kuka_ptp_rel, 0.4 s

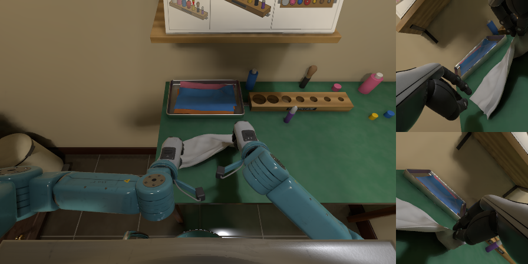R joints 7 22 -42 126 -24 -73 50, 429 -122 852, 32 -1 -95, 95 -2 32, 0, tips 14 38 125, 21 48 125, 3 47 126. L joints 44 28 -90 126 -17 -97 88, 379 63 844, 29 0 -96, -96 1 -29, 0, tips 11 -40 119, 27 -57 127, 1 -51 128. Torso joints 318. Base. Head 0 57. Camera 134 0 1360, 54 0 -84, 0 -100 0

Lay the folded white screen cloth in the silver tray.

L: PTP_REL {A1 -3.15, A2 -3.11, A3 -3.89, A4 -4.62, A5 -10.02, A6 -1.42, A7 3.58}
L: GRIP(14.4)
L: SET_thumb({thumb_x 2.2, thumb_y 2.7, thumb_z 2.5})
L: SET_index({index_x -2.3, index_y -0.6, index_z -0.4})
L: SET_middle({middle_x 2.2, middle_y -9.3, middle_z -0.6})
